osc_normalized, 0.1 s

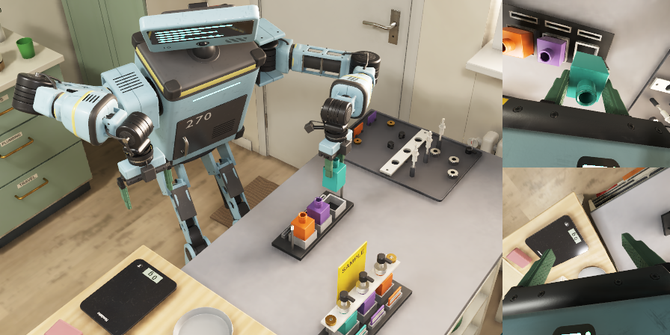R 403 -362 324, 0 0 -100, 0 100 0, 110. L 488 202 187, 0 0 -100, -30 95 0, 51. Base. Camera 1575 -738 1362, -67 40 -63, 55 83 -6

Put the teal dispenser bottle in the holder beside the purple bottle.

[0.000, 0.000, 0.000, 0.000, 0.000, 0.000, -1.00, -0.001, -0.001, -0.064, 0.000, 0.000, 0.000, 0.25, 0.000, 0.000, 0.000]
